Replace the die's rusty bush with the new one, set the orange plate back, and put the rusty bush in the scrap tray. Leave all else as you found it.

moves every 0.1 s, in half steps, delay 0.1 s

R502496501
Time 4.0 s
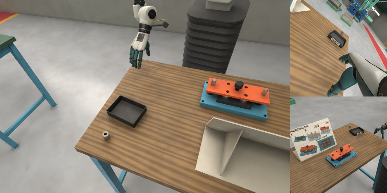C547 R490637441500600500452500412096t515488623i521606624m504606625r487607622l472604602e493522505

hold
R500494500
R497490501499502502500
R493484501497502501500
R487480502495502502500
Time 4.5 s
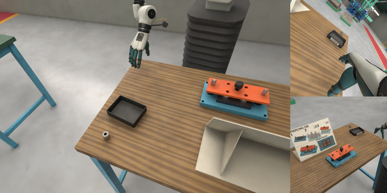C547 R489636441500600499452499412096t515488623i521606624m504606625r487607622l472604602e493521507

R481476501495504502500
R478472502495504502500
R475468500495504502500
R471464503492506502500
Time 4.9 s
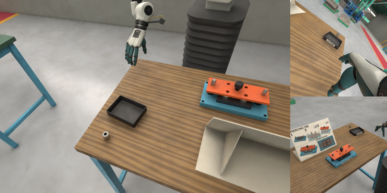C547 R484631441499600495449495414096t515488623i521606624m504606625r487607622l472604602e491520513

R469460503490508501500
R467456507490508501500
R466454509490506501500
R464450508487506502500
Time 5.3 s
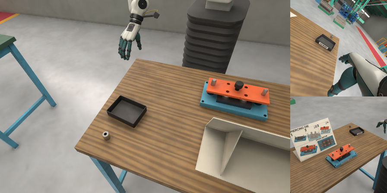C547 R476623442497599488445489417096t515488623i521606624m504606625r487607622l472604602e488520524

R463448510486508501500
R462448511486508501500
R463448514487508500500
R465446515485508499500
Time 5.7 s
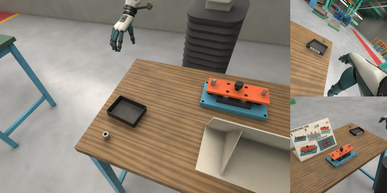C547 R468612444496598478441480422096t515488623i521606624m504606625r487607622l472604602e486522538

R467446514482508499500
R469446515480508498500
R471448516480506498500
R475450516481504497500
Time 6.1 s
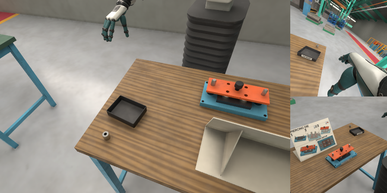C547 R461602447496594466436471429096t515488623i521606624m504606625r487607622l472604602e484529554

R478452515480504496500
R483454511477504497500
R486456509475502496500
R493456505475500496500
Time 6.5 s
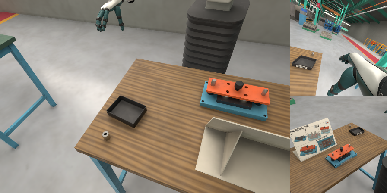C547 R456592449498587451434462436096t515488623i521606624m504606625r487607622l472604602e485543567

R496456503475500496500
R499456497472498496500
R505458491471496495500
R507460488472496494500e512602502
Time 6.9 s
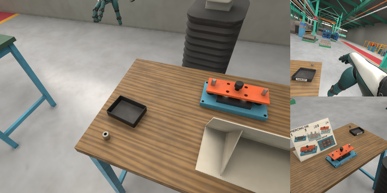C547 R456583449501576435433452443096t515488623i521606624m504606625r487607622l472604602e487562573

R500470487474500493500e518602492
R485494490480506487500
R463536496489514474500
R450580500499520461500
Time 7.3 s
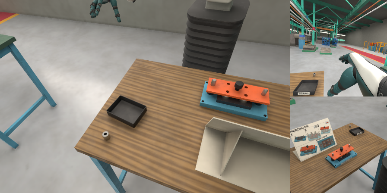C547 R453582447506566425426452452096t515488623i521606624m504606625r487607622l472604602e491583569

R451626506508522447500
R473652504515516442500
R500654496517510443500
R521638482518502450500
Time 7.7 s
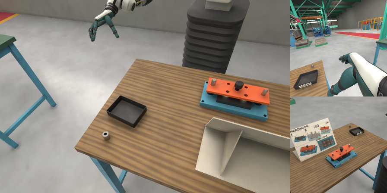C547 R447612447524566429409490460096t515488623i521606624m504606625r487607622l472604602e499603559

R528600465518494471500
R519552449517486493500
R507512440517484514500
R499484438516484525500
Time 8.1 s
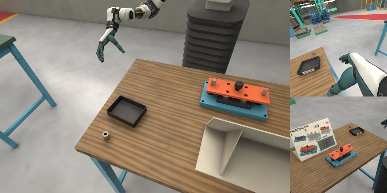C547 R451626438536571439412504453096t515488623i521606624m504606625r487607622l472604602e505613540

R501472435516482529500
R507464433515480526500
R515460435516480525500
R523456437516478525500
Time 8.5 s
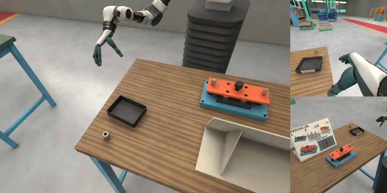C547 R451621424529583453420495440096t515488623i521606624m504606625r487607622l472604602e508612517

R529452438514476524500
R533446438514476524500
R536444442515476522500
R540442447515476519500
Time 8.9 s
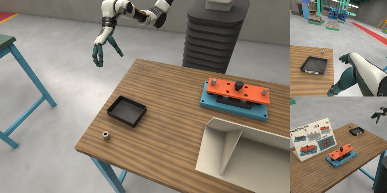C547 R457611412522592467433490426096t515488623i521606624m504606625r487607622l472604602e512605498

R543438450515474519500
R544438456513474518500
R543440462513476518500
R543440466511478517500
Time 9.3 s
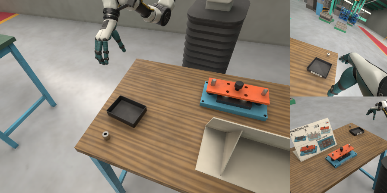C547 R465600403515597480449490414096t515488623i521606624m504606625r487607622l472604602e517595484

R543440471509478516500
R540444476510480515500
R539446478510482515500
R537452482509484514500
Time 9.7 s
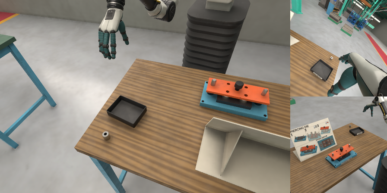C547 R472589397506599489463492407096t515488623i521606624m504606625r487607622l472604602e521586474

R534456487508484511500
R530462491507486508500
R525464491505488507500
R522472494505492507500
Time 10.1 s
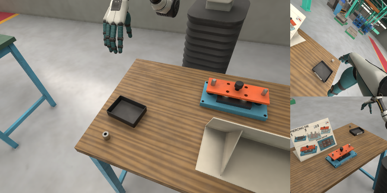C547 R478581395500600495473495404096t515488623i521606624m504606625r487607622l472604602e525580470

R516478495503494506500
R513484498
R506490501501498503500
hold
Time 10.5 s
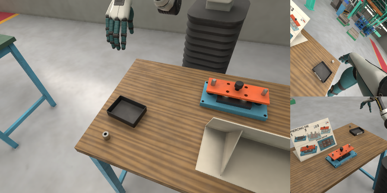C547 R480578394497600496477496403096t515488623i521606624m504606625r487607622l472604602e526578468

hold
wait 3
R506494501
R508494502
hold
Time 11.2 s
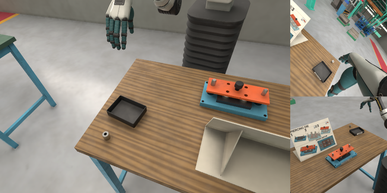C547 R480578394497600496477496403096t515488623i521606624m504606625r487607622l472604602e526578468

hold
hold
B499499502
B498496507
B496491515
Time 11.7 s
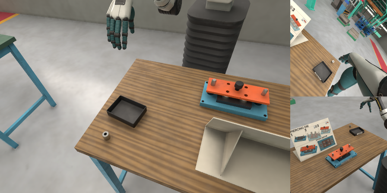C547 R481578393497600496478496403096t515488623i521606624m504606625r487607622l472604602e526578468

B493486524
R500496504 B491481532
B489476540
B488472548
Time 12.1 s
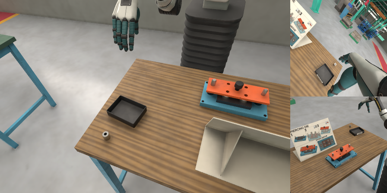C547 R488578390497600496486496401096t515488623i521606624m504606625r487607622l472604602e526578468

B486468554
B485465560
B483461566
B482458570
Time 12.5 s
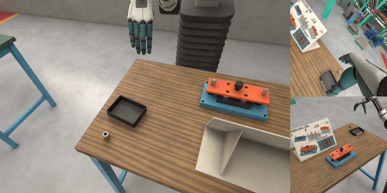C547 R502578384498600496504496400096t515488623i521606624m504606625r487607622l472604602e526578467

B481456575
B481454578
B481453580
B480451582
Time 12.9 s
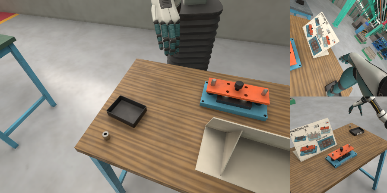C547 R522578380499600495526496404096t515488623i521606624m504606625r487607622l472604602e526578467

B480451582
B480451581
B480451582
B480453580
